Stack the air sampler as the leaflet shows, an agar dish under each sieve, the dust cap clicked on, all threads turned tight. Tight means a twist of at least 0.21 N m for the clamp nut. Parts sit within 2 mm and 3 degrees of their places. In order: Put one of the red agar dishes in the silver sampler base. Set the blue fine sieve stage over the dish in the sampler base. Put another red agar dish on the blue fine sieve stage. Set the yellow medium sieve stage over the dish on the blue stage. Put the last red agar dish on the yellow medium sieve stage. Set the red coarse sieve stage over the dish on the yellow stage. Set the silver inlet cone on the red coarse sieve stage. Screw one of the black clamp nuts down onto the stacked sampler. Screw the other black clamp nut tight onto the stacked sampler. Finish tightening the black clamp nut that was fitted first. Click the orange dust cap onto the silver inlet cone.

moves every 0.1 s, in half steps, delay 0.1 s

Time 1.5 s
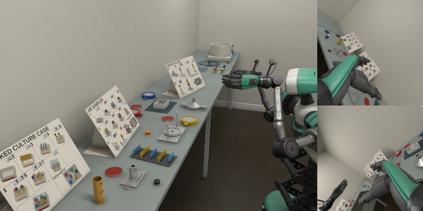C521 R638625722473485405405489529096t515488623i521606624m504606625r487607622l472604602e711712756 L594598620434501575575502566096t515512623i521394624m504394625r487393622l472396602e650671557

hold
R502496499 L502496499
R504488500e502488499 L504486500e498498514
R504476500e505478497 L506474499e499492525
R504466500501500502500e508466494 L507464501501500502500e506482524
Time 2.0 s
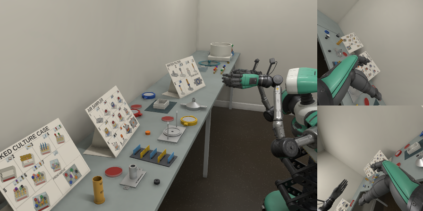C521 R638622722473485405405489529096t515488623i521606624m504606625r487607622l472604602e711709756 L594595620434501575575502566096t515512623i521394624m504394625r487393622l472396602e649670560

R504462500e510460493 L504460500e511476521
R503454501e511452494 L504452498e513466520
R503448501e511446499 L503448501500500500500e512460523
R500448500500500500500e512444501 L503448501e512460523
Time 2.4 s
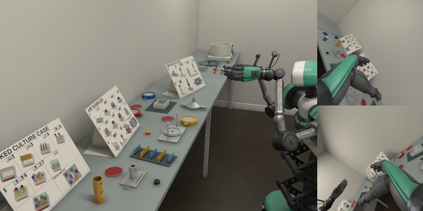C521 R639613722473485405405488528096t515488623i521606624m504606625r487607622l472604602e712702755 L595586620434500575575503566096t515512623i521394624m504394625r487393622l472396602e651665563

R500452500e512448498 L500452500e514462518
R500454500e512450496 L500454500e514460515
R500456500e512452496 L500456500e515460512
R500460500e512454496 L500460500e515464512
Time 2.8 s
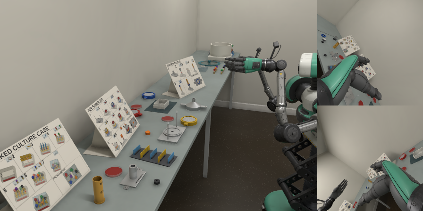C521 R639603722474485405405488528096t515488623i521606624m504606625r487607622l472604602e714690755 L596576620434500575575503566096t515512623i521394624m504394625r487393622l472396602e654656568

R498460501e512454496 L500460500e515464512
R498458501e510452497 L500456500e515462512
R500456500e511452499 L498454501e514460513
R500458500e511454499 L498458501e513462511
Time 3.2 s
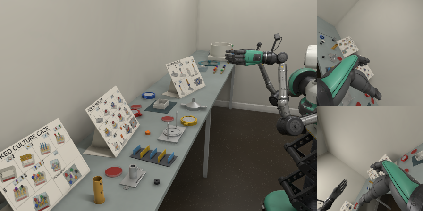C521 R639594722474485405405488528096t515488623i521606624m504606625r487607622l472604602e716679755 L596566620434500575575503566096t515512623i521394624m504394625r487393622l472396602e657647570

R500462500e510456497 L500464500e514466509
R500460500e510456497 L500460500e513464511
R500460500e510456497 L499460498e513462511
R498458501e509454500 L499458498e513462511
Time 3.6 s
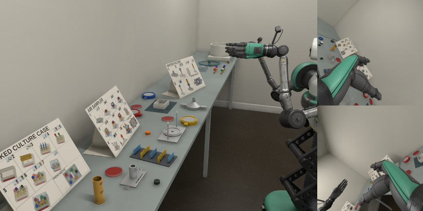C521 R639585722474485405405488528096t515488623i521606624m504606625r487607622l472604602e718670754 L595558620434500575575503566096t515512623i521394624m504394625r487393622l472396602e660639573

R498458501e509454500 L498460501e511462512
R498458501499502498500e509454500 L498458501e509460513
R500460500e509454500 L497460499e509462513
R500462500e509456500 L500462500e509462513
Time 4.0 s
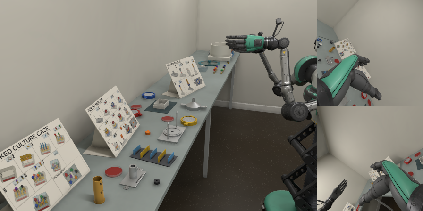C521 R638575722473485405405489529096t515488623i521606624m504606625r487607622l472604602e721657754 L595548620434500575575503566096t515512623i521394624m504394625r487393622l472396602e663629576

R499460498e507454501 L500460500e509462513
R497460499e507454501 L498460501e509462513
R498460501e507454501 L498460501e508462516
R498460501e507454501 L497462499e507462519
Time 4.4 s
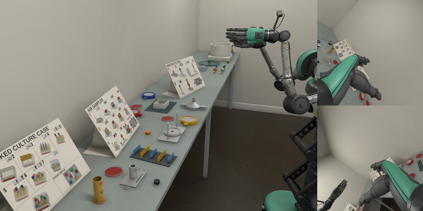C521 R638568722473485405405489529096t515488623i521606624m504606625r487607622l472604602e722650754 L595540620434500575575503566096t515512623i521394624m504394625r487393622l472396602e664622578

R500460500e507454501 L497462499e507464519
R500466500e508458498 L498466501e507466519
R498476501e512466496 L498476501499500498500e509474518
R497484499e508476498 L500484500e506484520
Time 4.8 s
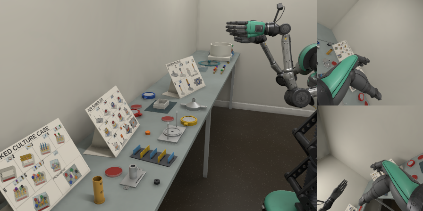C521 R638560722473485405405489529096t515488623i521606624m504606625r487607622l472604602e723640754 L594533620434500575575503566096t515512623i521394624m504394625r487393622l472396602e666615582

Le503496519
L497500499
hold
L500496500
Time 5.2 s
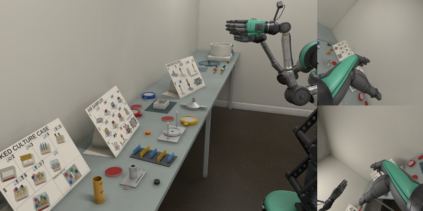C521 R638559722473485405405489529096t515488623i521606624m504606625r487607622l472604602e725637754 L594532620434501575575502566096t515512623i521394624m504394625r487393622l472396602e667613585

hold
hold
R503496501499500498500
R504488500493496499500
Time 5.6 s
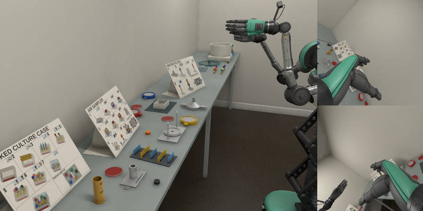C521 R638558722473485405405489529096t515488623i521606624m504606625r487607622l472604602e725637754 L594532620434501575575502566096t515512623i521394624m504394625r487393622l472396602e667613585

R510478497484494499500e503496505
R517466498475490499500e508496507
R524456499465486498500e508494507
R532444501455480496500e508494507
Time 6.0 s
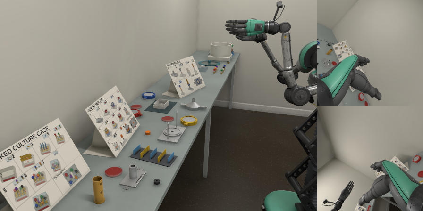C521 R640553722478472406403493524096t515488623i521606624m504606625r487607622l472604602e725637755 L594532620434501575575502566096t515512623i521394624m504394625r487393622l472396602e667613585

R536438504447474494500e511494508
R538432512439468491500e511492508
R539428523430464487500e514492509
R539430532424458483500e514492509
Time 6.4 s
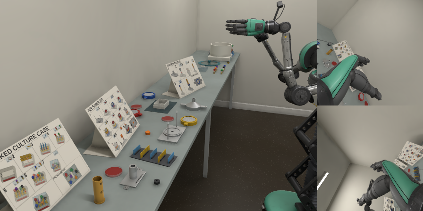C521 R649538724494437423400505504096t515488623i521606624m504606625r487607622l472604602e728635756 L594532620434501575575502566096t515512623i521394624m504394625r487393622l472396602e667613585

R536434540417450480500e514492511
R528440551411444476500e514490511
R517452559407438472500e517488511
R503468562402432467500e517486511
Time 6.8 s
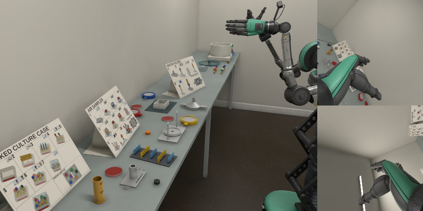C521 R656523736501403474409510461096t515488623i521606624m504606625r487607622l472604602e731633759 L594532620434501575575502566096t515512623i521394624m504394625r487393622l472396602e667613585

R486488561399428462500
R470508556396426459500
R458530544394426456500
R447554528392426452500
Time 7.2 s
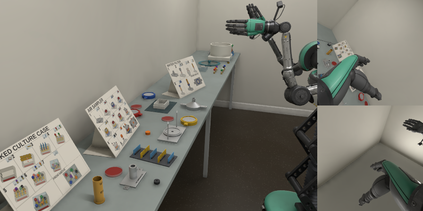C521 R651522751469414541442483420096t515488623i521606624m504606625r487607622l472604602e735630761 L594532620434501575575502566096t515512623i521394624m504394625r487393622l472396602e667613585

R444574509390428449500
R446590487391434446500e512484510
R451606467391440441500e514482511
R465616453394446438500e516480510
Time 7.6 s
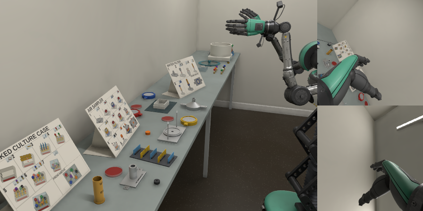C521 R637542752420480556468435431096t515488623i521606624m504606625r487607622l472604602e738626764 L594532620434501575575502566096t515512623i521394624m504394625r487393622l472396602e667613585

R481620447395454437500e521484510
R498616447395462437500e520486508
R509606452396470439500e522488507
R520592456400478441500e524490503
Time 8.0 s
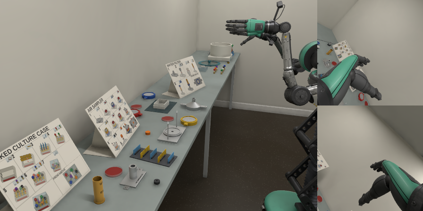C521 R634570740414550514448417479096t515488623i521606624m504606625r487607622l472604602e742623765 L594532620434501575575502566096t515512623i521394624m504394625r487393622l472396602e667613585

R527578461407486442500e524492503
R533562463414490447500e523492502
R534550466422494450500e521490502
R535538471431496453500e519492502
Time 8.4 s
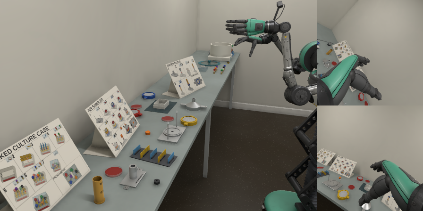C521 R641588729444571458417450525096t515488623i521606624m504606625r487607622l472604602e749622766 L594532620434501575575502566096t515512623i521394624m504394625r487393622l472396602e667613585

R534528474440498457500e516492501
R531522477451500462500e514494502
R526516480461500468500e510494502
R521512485469500475500e509494500
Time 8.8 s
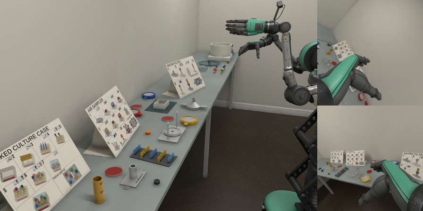C521 R648593723461564433409483537096t515488623i521606624m504606625r487607622l472604602e752621766 L594532620434501575575502566096t515512623i521394624m504394625r487393622l472396602e667613585

R515506490479500481500e507494501
R510504493487500489500e503496501
hold
R502500499499500498500
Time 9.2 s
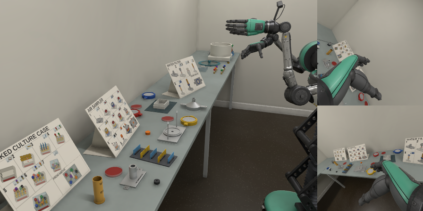C521 R651595721468557424408500538096t515488623i521606624m504606625r487607622l472604602e753620766 L594532620434501575575503566096t515512623i521394624m504394625r487393622l472396602e667613585

hold
hold
L517518485496504497500e509510464
L534540469490506494500e516524440
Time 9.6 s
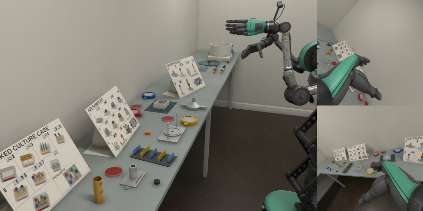C521 R651594721469558424408500538096t515488623i521606624m504606625r487607622l472604602e753620766 L594532620434501575575502566096t515512623i521394624m504394625r487393622l472396602e667613585

L547556456486510491500e524536438
L555564449486512489500
L557564448484514490500
L556566451483514489500
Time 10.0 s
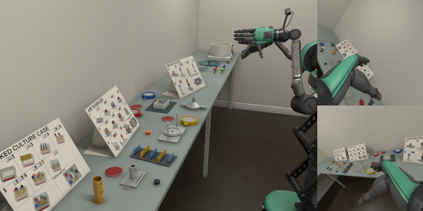C521 R651594721469558424408500538096t515488623i521606624m504606625r487607622l472604602e753620766 L605545610440512579580504560096t515512623i521394624m504394625r487393622l472396602e671620573

L556566451483514489500
L558568450483514489500
L557568448483514489500
L555566449483512489500
